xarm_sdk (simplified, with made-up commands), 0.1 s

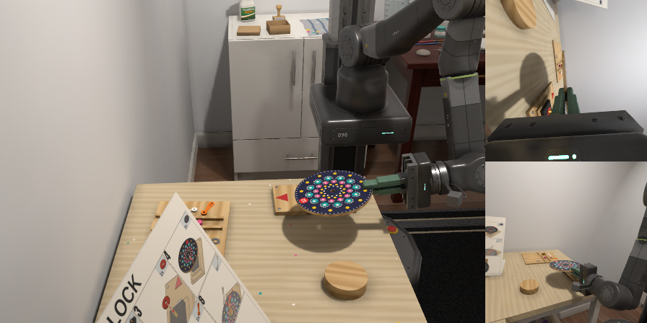R 575 -108 105, -3 -99 -14, 0 -14 99, 4. Camera 1432 -363 686, -86 -1 -51, 1 100 -3
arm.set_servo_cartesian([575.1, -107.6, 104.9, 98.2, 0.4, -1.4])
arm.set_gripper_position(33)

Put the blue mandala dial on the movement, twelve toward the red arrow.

arm.set_servo_cartesian([518.3, -102.8, 98.0, 96.6, 0.4, -12.4])
arm.set_gripper_position(5)
